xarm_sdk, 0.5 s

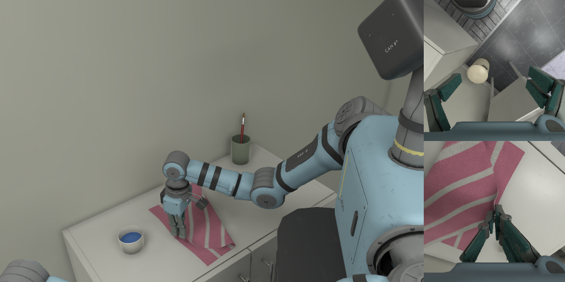R 462 -293 46, 3 0 -100, 25 97 0, 2. L 552 212 195, 0 0 -100, 0 100 0, 120. Camera 246 520 871, 12 -84 -53, -99 -13 -2
right.set_servo_cartesian([461.6, -293.4, 46.5, 179.8, 1.6, 165.3])
right.set_gripper_position(14)
left.set_servo_cartesian([552.5, 212.1, 195.2, 180.0, -0.1, 180.0])
left.set_gripper_position(850)

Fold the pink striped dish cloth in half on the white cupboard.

right.set_servo_cartesian([376.0, -251.8, 30.7, 179.0, 3.5, 182.5])
right.set_gripper_position(2)
left.set_servo_cartesian([552.0, 211.7, 195.6, 180.0, 0.0, 180.0])
